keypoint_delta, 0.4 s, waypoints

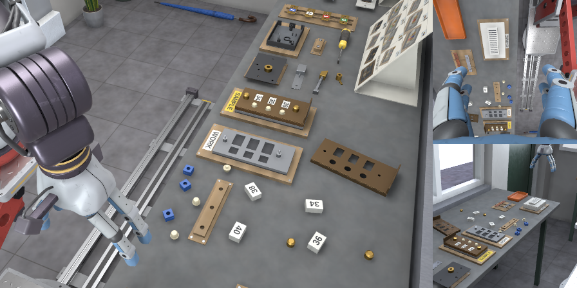R -174 514 318, 0 100 0, -93 0 38, 126, tips 18 -74 147, 18 74 147, -18 74 147, -18 -74 147. Base. Camera 830, 1 72 69, 100 -1 0

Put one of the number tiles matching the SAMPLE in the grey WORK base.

R500500501 B572501442
